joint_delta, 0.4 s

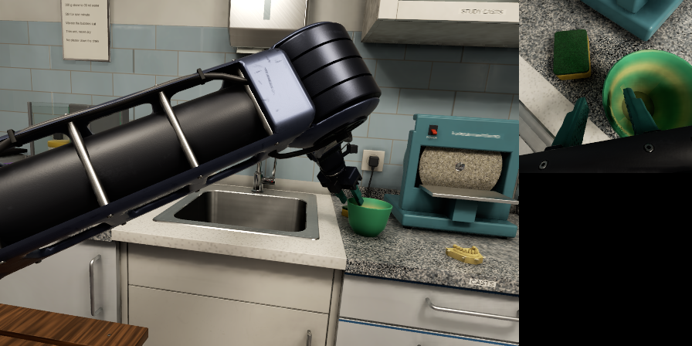R joints -26 64 65 75 -97 53 -124, 709 760 255, 50 44 -75, 76 -63 14, 46. Camera 564 -221 499, -14 97 -19, 99 15 6

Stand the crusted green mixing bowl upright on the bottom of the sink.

R498506496499486497508500
